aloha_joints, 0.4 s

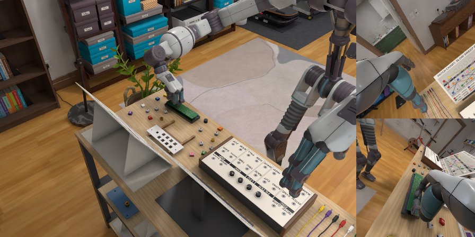R joints 46 51 -37 87 97 -80 -82, 617 -327 28, 2 7 -100, -12 99 6, 0, tips 24 43 133, 28 68 136, 9 56 79. L joints 99 64 -59 88 73 -80 20, 771 487 483, 0 0 -100, -100 0 0, 119, tips 22 14 152, 30 -130 154, 6 -130 154. Torso joints 533. Base. Camera 1186 669 936, -38 -65 -66, -86 52 -1
[1.725, 1.117, -1.038, 1.534, 1.271, -1.405, 0.356, 1.00, 0.022, 0.014, 0.152, 0.030, -0.130, 0.154, 0.006, -0.130, 0.154, 0.798, 0.893, -0.639, 1.513, 1.700, -1.395, -1.429, 0.00, 0.024, 0.043, 0.133, 0.028, 0.068, 0.136, 0.009, 0.056, 0.079, 0.533, 0.000, 0.000, 0.000]

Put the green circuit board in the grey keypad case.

[1.725, 1.117, -1.038, 1.534, 1.271, -1.405, 0.356, 1.00, 0.022, 0.014, 0.152, 0.030, -0.130, 0.154, 0.006, -0.130, 0.154, 0.797, 0.886, -0.643, 1.500, 1.697, -1.396, -1.437, 0.00, 0.026, 0.054, 0.128, 0.030, 0.058, 0.130, 0.009, 0.056, 0.078, 0.533, 0.000, 0.000, 0.000]
